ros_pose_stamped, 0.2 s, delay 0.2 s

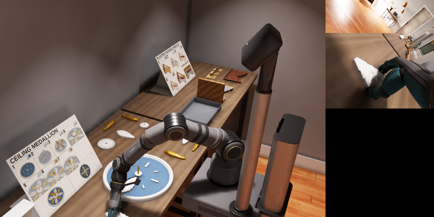R 419 307 12, 0 0 -100, -18 98 0, 48, tips 12 8 105, 18 69 105, 3 69 105. Base. Camera -221 1229 1146, 38 -79 -48, -89 -45 4
pose: {position: {x: 0.4186, y: 0.3069, z: 0.0121}, orientation: {x: -0.091, y: 0.996, z: 0.000, w: 0.002}}
gripper: {position: 0.0481}
thumb: {thumb_x: 0.0123, thumb_y: 0.0082, thumb_z: 0.1045}
index: {index_x: 0.0178, index_y: 0.0690, index_z: 0.1053}
middle: {middle_x: 0.0032, middle_y: 0.0689, middle_z: 0.1050}
base: {forward: 0.0000, left: 0.0000, turn_left: 0.000}

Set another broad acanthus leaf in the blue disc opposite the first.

pose: {position: {x: 0.4223, y: 0.2851, z: 0.0344}, orientation: {x: -0.036, y: 0.999, z: -0.001, w: 0.001}}
gripper: {position: 0.0331}
thumb: {thumb_x: 0.0137, thumb_y: 0.0278, thumb_z: 0.1024}
index: {index_x: 0.0170, index_y: 0.0571, index_z: 0.1042}
middle: {middle_x: 0.0033, middle_y: 0.0621, middle_z: 0.1040}
base: {forward: 0.0001, left: 0.0000, turn_left: 0.000}
